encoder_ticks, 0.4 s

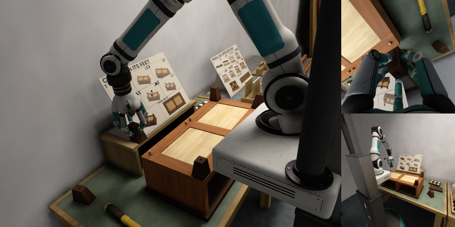R joints -26 20 110 -4 53 22, 499 204 1020, -1 -7 -100, 99 11 -2, 32, tips 0 -26 146, 23 -8 146, 12 20 145, -13 19 145, -23 -8 146. Torso joints 714. Base. Camera -134 651 1457, 62 -63 -46, -75 -66 -11
1747,2273,3298,2002,2650,2303,32,0,-26,146,23,-8,146,12,20,145,-13,19,145,-23,-8,146,714,0,0,2048

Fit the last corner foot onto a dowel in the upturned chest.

1746,2282,3302,2000,2637,2307,18,0,-9,137,0,-2,133,15,4,139,-13,1,137,-4,-2,135,714,0,0,2048
